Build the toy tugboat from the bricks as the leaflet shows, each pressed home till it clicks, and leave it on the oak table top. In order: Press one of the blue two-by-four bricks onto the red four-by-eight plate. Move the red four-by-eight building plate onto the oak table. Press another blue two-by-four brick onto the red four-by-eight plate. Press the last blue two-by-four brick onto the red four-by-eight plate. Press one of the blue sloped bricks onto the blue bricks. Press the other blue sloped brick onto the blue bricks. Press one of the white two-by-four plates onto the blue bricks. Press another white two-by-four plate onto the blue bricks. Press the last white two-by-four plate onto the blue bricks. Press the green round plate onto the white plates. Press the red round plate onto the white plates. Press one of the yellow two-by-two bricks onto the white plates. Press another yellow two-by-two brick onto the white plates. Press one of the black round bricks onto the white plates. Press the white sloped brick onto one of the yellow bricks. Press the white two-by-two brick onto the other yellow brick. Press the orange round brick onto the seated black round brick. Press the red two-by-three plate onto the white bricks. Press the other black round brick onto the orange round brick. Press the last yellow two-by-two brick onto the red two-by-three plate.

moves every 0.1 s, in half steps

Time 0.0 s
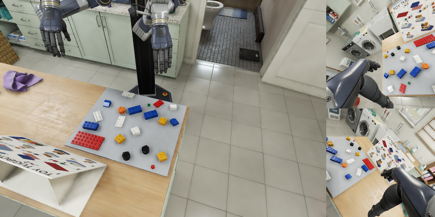C550 R401605421500600500509500400096t515488623i521606624m504606625r487607622l472604602e356603491 L498613407500600500491500600096t515512623i521394624m504394625r487393622l472396602e479616484

R501498503 L501498503
B503502499
B511507496
B521514493
L508504495 B531521490
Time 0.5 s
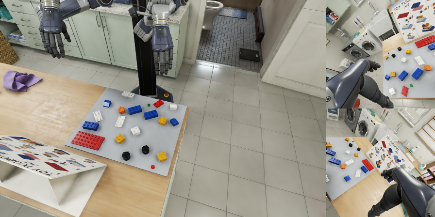C550 R403605417501600500507500400096t515488623i521606624m504606625r487607622l472604602e359603488 L500613401500600500492500600096t515512623i521394624m504394625r487393622l472396602e482615479

B539526487
B546530484
B550533483
B551534483
B550533483
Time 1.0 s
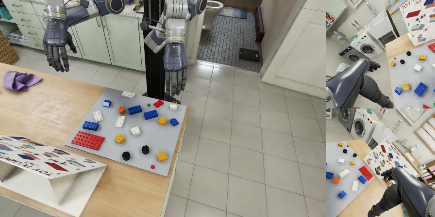C550 R415606396500600500501500400096t515488623i521606624m504606625r487607622l472604602e374603471 L511613374500600500498500600096t515512623i521394624m504394625r487393622l472396602e496616455

B547531484
B542528486
B535523488
B526517491
B516511494
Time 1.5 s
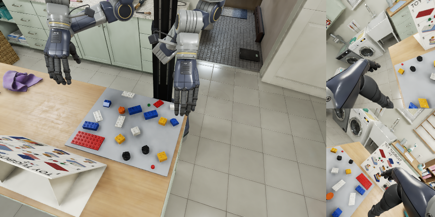C550 R422606380500600501496501400096t515488623i521606624m504606625r487607622l472604602e385603456 L517614353500600501503499600096t515512623i521394624m504394625r487393622l472396602e506616434

hold
hold
hold
hold
hold
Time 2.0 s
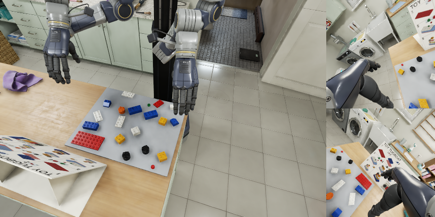C550 R421605381501600500496500400096t515488623i521606624m504606625r487607622l472604602e386603455 L516613354500600500503500600096t515512623i521394624m504394625r487393622l472396602e507616432

hold
hold
hold
L500498504
hold
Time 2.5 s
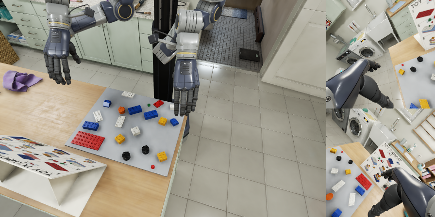C550 R422605380501600500496500400096t515488623i521606624m504606625r487607622l472604602e386603455 L516613353500600500503500600096t515512623i521394624m504394625r487393622l472396602e507616432

Ri501500500r500489501l500498501 L504500501
R504500500i502500500m501500500r500458494l502476507
Ri502500500m502500500r502437467l506446496
Rm502500500r503450448l507439468
Rl505462455
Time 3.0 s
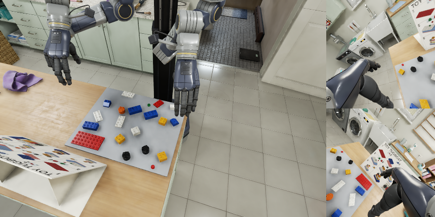C550 R422606380500600500496500400096t515488623i523606624m506606625r490540580l478541586e386603454 L517613353500600500503500600096t515512623i521394624m504394625r487393622l472396602e507616432

Rl501489465
Rl500500486
Rt500501500i500498501m500499500r500501495l500502494
R502498501500494500500t500509501i500492501m500491500 L515498510500498500500
R503498499500486500500t500511501i500490501m500488500 L536498523500494500500
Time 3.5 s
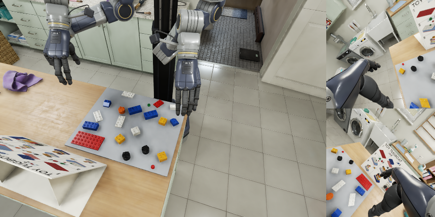C550 R422606380501600500499500400092t515493624i523599626m506601625r490540567l478539560e386603455 L519613355500600500502500600096t515512623i521394624m504394625r487393622l472396602e507616432

R503498497500478500500t500507501i501495500m500489500 L558500533500490500500
R505498493500472500500t500505500i501496500m500495500 L575500544500486500500
R504498491500466500500t500505501i500498500 L585498552500484500500
R504498491497464501500t500513501i499494501m500496500r500500497l500500498 L589498553500484500500e499502502
R503498493497464501500t500503500i500499500m500498500r500500499l500499500 L593498553500482500500e483480506
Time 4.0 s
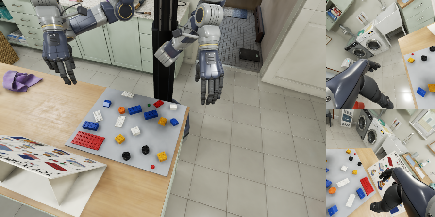C550 R422606377500600500529500404071t515506625i523592626m506591625r490540565l478540559e387605453 L540613367500600500488500599096t515512623i521394624m504394625r487393622l472396602e509620432

R501498492500464500500t500507500i500497500m500495500r500500498l501500498 L593498555500482500500e474462507
R501498492500464500500t500494499i500501499m500502500r500500501l501500501 L590498556500484500500e473452504
R504498491500464500500 L591500554503484499500e477442498
R504498491500464500500l500500501 L593500555503482499500e492450486
R504498491500464500500r500500501 L593500555501482498500e509464476
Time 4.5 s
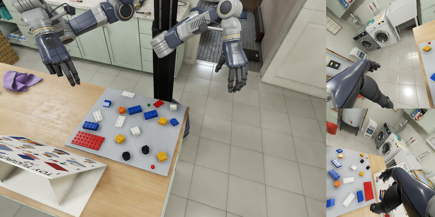C550 R422605374500600500560500420076t515502624i523593625m506593625r490540566l479539560e389604449 L564613382499600500472500596096t515512623i521394624m504394625r487393622l472396602e504608432

R503502493500464500500 L593500555501484498500e513456471
R503506493498464499500 L593500555500484500500e526458461
R503514493497464501500 L593498555500482500500e542472452
R504522491499464502500 L593498555501482498500e551472451
R504532491500464500500 L593500555501484498500e547450456
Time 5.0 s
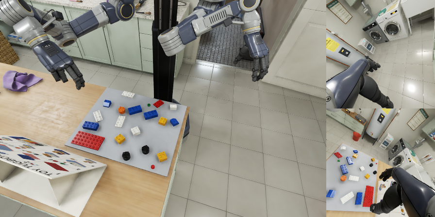C550 R423610371500600500584500446077t515501624i523593625m506593625r490540566l479539560e392604444 L589613397500600500457500590096t515512623i521394624m504394625r487393622l472396602e513597421

R501546492500464500500 L593500555500484500500e554448454
R501564492500466500500 L591500554500482500500e569462454
R503582493500468500500 L591500554501482498500
R503596493499472502500 L593500555501484498500
R502600494499478502500e515538499 L593500555500484500500
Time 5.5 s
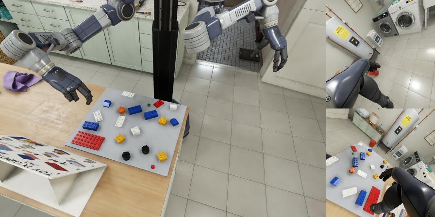C550 R422632368500600500596500473077t515501624i523593625m506593625r490540566l479539560e396611441 L614613412500600500443500582096t515512623i521394624m504394625r487393622l472396602e534586408

R503602499500484500500e513538505 L590498556500482500500
R502602501500488500500e514540508 L590498556500482500500
R502598501e515540506 L590500556500484500500
R502590501499496502500e515536506 L591500554501484498500
R502574501e513528505 L585500552501484498500
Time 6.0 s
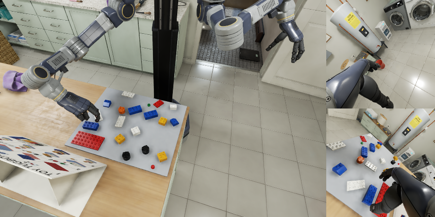C550 R423659368500600500598500481077t515501624i523593625m506593625r490540566l479539560e400622443 L639613427500600500430500572096t515512623i521394624m504394625r487393622l472396602e563580405

R499558502e511522504 L578500547500484500500
R499536502e507512503 L566500540500486500500
R501514503 L550498532501490498500
L530498522499494497500
R499498502
